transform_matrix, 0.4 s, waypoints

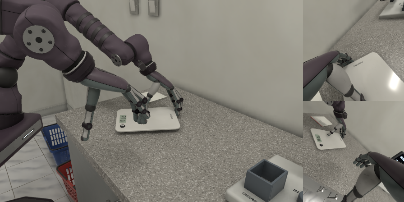R 633 -173 1018, 8 -4 -100, 72 69 3, 114, tips 15 -24 137, 21 110 141, 4 109 141, -13 110 136, -28 111 118. L 704 161 899, -9 -20 -98, -96 -25 14, 114, tips 15 24 137, 21 -111 140, 4 -112 140, -13 -112 136, -28 -111 118. Camera 793 -641 1292, -13 91 -40, 99 14 -1
right matrix: -0.688 0.721 0.082 0.633 0.720 0.692 -0.044 -0.173 -0.088 0.029 -0.996 1.018; gripper: 0.114; thumb: 0.015 -0.024 0.137; index: 0.021 0.110 0.141; middle: 0.004 0.109 0.141; ring: -0.013 0.110 0.136; little: -0.028 0.111 0.118
left matrix: 0.273 -0.958 -0.087 0.704 -0.946 -0.251 -0.204 0.161 0.174 0.138 -0.975 0.899; gripper: 0.114; thumb: 0.015 0.024 0.137; index: 0.021 -0.111 0.140; middle: 0.004 -0.112 0.140; ring: -0.013 -0.112 0.136; little: -0.028 -0.111 0.118

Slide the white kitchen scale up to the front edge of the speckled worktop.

right matrix: -0.688 0.721 0.082 0.633 0.720 0.692 -0.044 -0.173 -0.089 0.029 -0.996 1.018
left matrix: 0.450 -0.892 -0.044 0.650 -0.876 -0.431 -0.216 0.147 0.174 0.136 -0.975 0.898; index: 0.021 -0.108 0.141; middle: 0.004 -0.108 0.141; ring: -0.013 -0.110 0.136
